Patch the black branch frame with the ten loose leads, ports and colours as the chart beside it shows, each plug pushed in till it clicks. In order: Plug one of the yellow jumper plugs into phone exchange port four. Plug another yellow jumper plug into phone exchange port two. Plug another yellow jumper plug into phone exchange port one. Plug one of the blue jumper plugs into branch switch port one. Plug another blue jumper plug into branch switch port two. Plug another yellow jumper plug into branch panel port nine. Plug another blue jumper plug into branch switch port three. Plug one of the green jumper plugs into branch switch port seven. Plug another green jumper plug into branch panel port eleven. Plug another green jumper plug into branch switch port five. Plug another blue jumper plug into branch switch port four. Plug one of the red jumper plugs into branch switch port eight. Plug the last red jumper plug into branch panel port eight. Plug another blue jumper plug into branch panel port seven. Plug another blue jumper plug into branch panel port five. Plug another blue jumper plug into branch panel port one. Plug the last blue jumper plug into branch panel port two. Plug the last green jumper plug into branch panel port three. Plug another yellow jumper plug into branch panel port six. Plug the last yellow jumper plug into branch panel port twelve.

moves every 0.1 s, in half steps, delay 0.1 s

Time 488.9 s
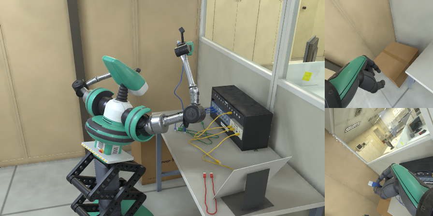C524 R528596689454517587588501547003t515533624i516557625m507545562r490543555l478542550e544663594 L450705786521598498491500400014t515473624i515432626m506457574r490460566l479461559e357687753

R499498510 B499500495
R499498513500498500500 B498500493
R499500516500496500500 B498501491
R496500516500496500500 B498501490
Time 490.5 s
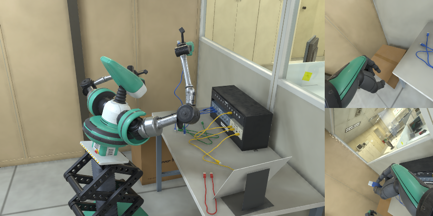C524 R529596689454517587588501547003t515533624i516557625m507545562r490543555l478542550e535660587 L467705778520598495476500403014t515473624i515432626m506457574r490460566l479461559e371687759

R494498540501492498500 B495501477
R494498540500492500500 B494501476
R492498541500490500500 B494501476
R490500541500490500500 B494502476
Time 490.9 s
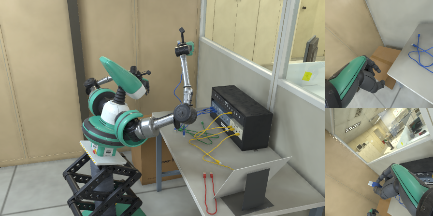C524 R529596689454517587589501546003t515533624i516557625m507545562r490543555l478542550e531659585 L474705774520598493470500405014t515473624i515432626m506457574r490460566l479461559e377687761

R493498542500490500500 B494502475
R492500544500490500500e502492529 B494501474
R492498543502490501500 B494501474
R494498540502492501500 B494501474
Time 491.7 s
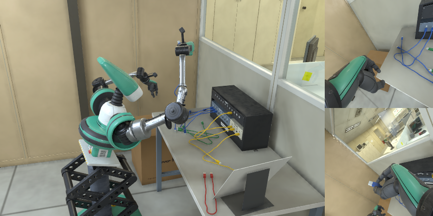C524 R529596688454516587589501547003t515533624i516557625m507545562r490543555l478542550e520656582 L489705762519598491456500410014t515473624i515432626m506457574r490460566l479461559e391687764

R491498542500490500500 B494501474
R492498542500490500500 B494501474
R494500543500492500500 B494501475
R493500542500492500500 B494501475
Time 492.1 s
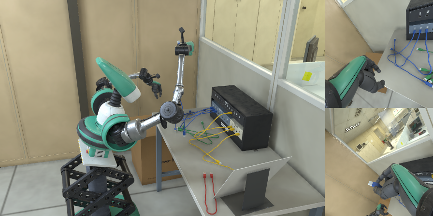C524 R529596688454517587589501546003t515533624i516557625m507545562r490543555l478542550e515655582 L496705756518598489449500414014t515473624i515432626m506457574r490460566l479461559e398687765

R492498544501490498500 B494501476
R494498540502490501500 B494502476
R492498539502492501500 B495502476
R493498540500492500500 B495501477
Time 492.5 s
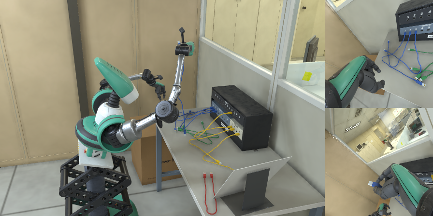C524 R529597688454517587589501546003t515533624i516557625m507545562r490543555l478542550e509654582 L502705749517598488443500417014t515473624i515432626m506457574r490460566l479461559e405687765

R496500538500492500500 B495501478
R496498534500492500500 B495501479
R494498534500492500500t502511497i502491497 B495501479
R493500535500492500500 B495501481
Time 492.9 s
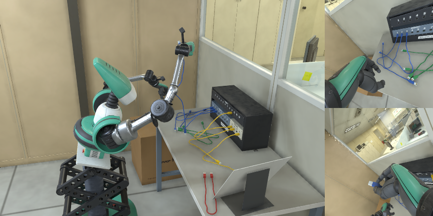C524 R529596688455517588589501546003t515533624i516557625m507545562r490543555l478542550e503653584 L507705742516598487438500421014t515473624i515432626m506457574r490460566l479461559e411687765

R494500531500494500500 B495501482
R495498530500494500500 B496501483
R495498528502494500500 B496500483
R496498526502494500500 B496501484
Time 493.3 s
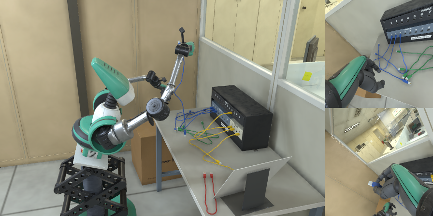C524 R529597688455517588589501546003t516533624i517557625m507545562r490543555l478542550e498652586 L511705737516598486434500425014t515473624i515432626m506457574r490460566l479461559e416687765

R497500524500496500500 B496501486
R495498522500496498500 B497501487
R495498522500496500500 B498500488
R498500516500496500500 B498500489
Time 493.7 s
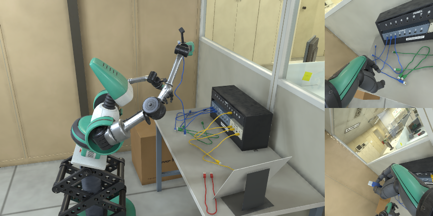C524 R529596688455516588589501545003t516533624i517557625m507545562r490543555l478542550e493652587 L513705732515598485431500428014t515473624i515432626m506457574r490460566l479461559e420687764

R499498514 B498500491
R497498512500498500500 B498501493
R495496512500498500500 B498501494
R497500510500498500500 B498500495
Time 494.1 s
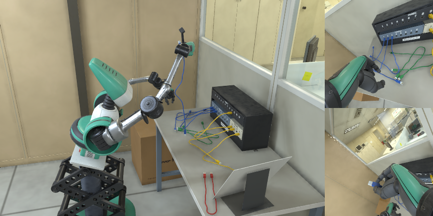C524 R530596687456516588589501545003t516533624i517557625m507545562r490543555l478542550e490651588 L515705729515598485429500430014t515473624i515432626m506457574r490460566l479461559e423687763

R500500506500498500500 B499500496
R500500500
hold
R500500504
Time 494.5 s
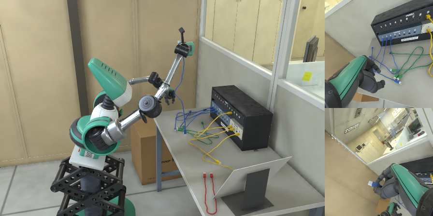C524 R529596687455516588589501545003t516533624i517557625m507545562r490543555l478542550e489651589 L516705728514598485428500430014t515473624i515432626m506457574r490460566l479461559e424687763

hold
hold
hold
hold
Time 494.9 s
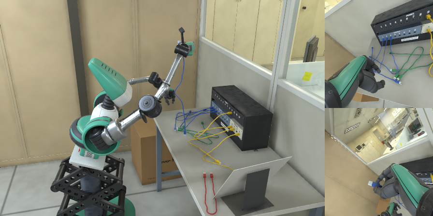C524 R529596687455516588589501545003t516533624i517557625m507545562r490543555l478542550e489651590 L516705728514598485428500430014t515473624i515432626m506457574r490460566l479461559e424687763

hold
hold
hold
hold
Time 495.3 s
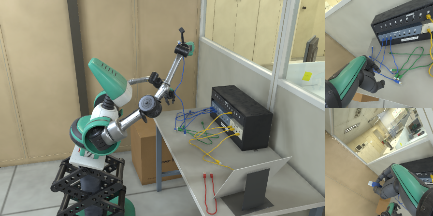C524 R529596687455516588589501545003t516533624i517557625m507545562r490543555l478542550e489651589 L516705728514598485428500430014t515473624i515432626m506457574r490460566l479461559e424687763

hold
hold
hold
hold
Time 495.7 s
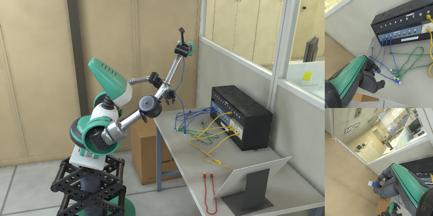C524 R529596687455516588589501545003t516533624i517557625m507545562r490543555l478542550e489651589 L516705728514598485428500430014t515473624i515432626m506457574r490460566l479461559e424687763

hold
hold
hold
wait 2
R498508500
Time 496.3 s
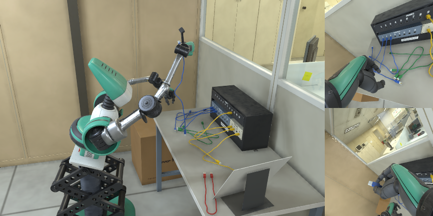C524 R529596687455516588589501545003t516533624i517557625m507545562r490543555l478542550e489651589 L516705728514598485428500430014t515473624i515432626m506457574r490460566l479461559e424687763

R496520498
R497540486498498498500
R498554474494498496500
R501566456490500495500t503512496i501489496
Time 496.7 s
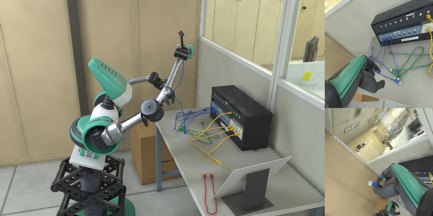C524 R529602686455518588589500546003t516533624i517557625m507545562r490543555l478542550e492654585 L516705728514598485428500430014t515473624i515432626m506457574r490460566l479461559e424687763

R502574442488502493500t502515495i501487495
R505578430486504493500t503517494i502485494
R507578426484504493500t502519493i503483493
R507580426484504493500t503521492i504480492
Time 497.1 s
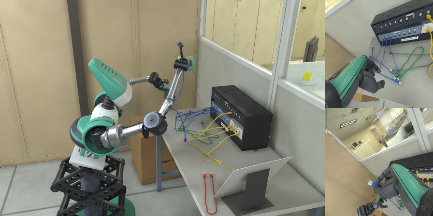C524 R530618674459526587590500543003t516534624i516557625m507545562r490543555l478542550e496664569 L516705728514598485428500430014t515473624i515432626m506457574r490460566l479461559e424687763

R507586430485504491500t502523491i504478490
R507594432486504493500i502477490
R507598434486504493500t504522492i498477489
R507602436486502493500t507522492i502477490
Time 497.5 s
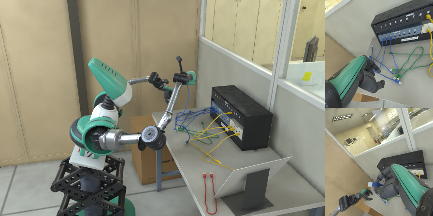C524 R532637659464537586592499539002t514535623i516557625m507545562r490543555l478542550e494674553 L516705728514598485428500430014t515473624i515432626m506457574r490460566l479461559e424687763

R507602438486502493500e471542434
R507604438486504495500e465540435
R504602440486504495500t502522491
R504604448484504495500
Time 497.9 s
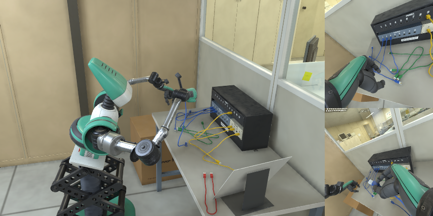C524 R534659646469546583593498536002t519535624i516557626m507545562r490543555l478542550e488684538 L516705728514598485428500430014t515473624i515432626m506457574r490460566l479461559e424687763

R501606458484504493500
R496608476482506493500t500521491
R491608491482508493500t499518493i504480491
R485608507481508493500t498515495i503482493
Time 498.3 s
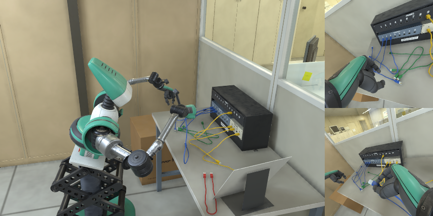C524 R534681639475557578594497533002t518535624i516557626m507545562r490543555l478542550e481692529 L516705728514598485428500430014t515473624i515432626m506457574r490460566l479461559e424687763

R483612517479508492500t498509497i501489496e491512491
R482612521479510492500e498510498
R482610523479510492500t501510497
R482606527481508493500
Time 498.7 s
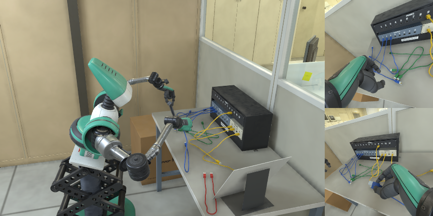C524 R531705642483569571596496527003t516534624i516558626m507545562r490543555l478542550e478695526 L516705728514598485428500430014t515473624i515432626m506457574r490460566l479461559e424687763

R484600531481506493500t501511497i502488496
R483592539482506495500t501510497i502490496
R483582545484504495500t501511497i502489496
R482576551484502495500t501514496i502486495
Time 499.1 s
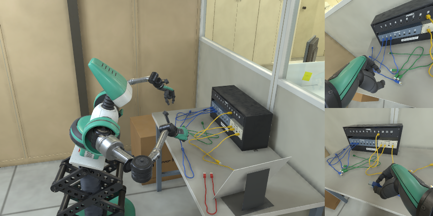C524 R528726648489578562597495523003t516533624i516557625m507545562r490543555l478542550e482701531 L516705728514598485428500430014t515473624i515432626m506457574r490460566l479461559e424687763

R484572553484500495500t501512496i502488496
R484566549486500495500t501514495i502486495
R485562543488500495500t501511497i502488496e523522548
R488552533492500495500t501513496i503486495
